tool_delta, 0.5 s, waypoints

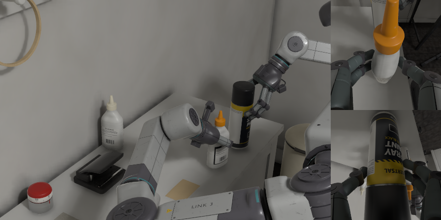R 242 782 1415, -60 74 -30, 45 0 -89, 59, tips 0 -39 145, 12 37 146, -12 37 147. L 161 821 1298, 47 62 63, 80 0 -60, 36, tips 0 27 145, 12 -25 146, -12 -28 146. Camera 919, 1 49 87, 100 -2 0

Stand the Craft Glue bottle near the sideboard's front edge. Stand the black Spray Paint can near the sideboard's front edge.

R514503508499501499485t500518497i500487498m500486498 L490506512500500500486t500485495i500511497m500513497
